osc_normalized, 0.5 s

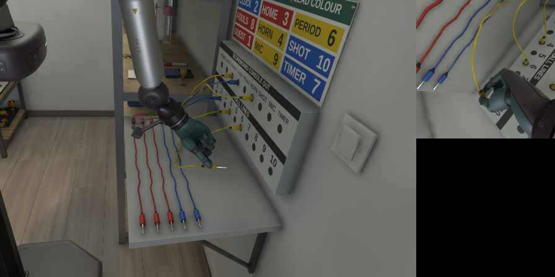R 577 -191 141, 51 -70 -50, 48 71 -51, 2, tips 16 35 124, 17 59 126, 7 45 62, -10 43 55, -22 42 50. Base. Camera 350 -807 607, 28 81 -51, 96 -25 13

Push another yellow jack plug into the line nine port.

[0.328, 0.042, 0.052, -0.292, 0.278, 0.390, 0.99, 0.009, 0.001, -0.008, 0.000, 0.000, 0.000, 0.000, 0.000, 0.007, 0.000, 0.000, 0.000, 0.000, 0.000, 0.000, 0.000, 0.000, 0.000]
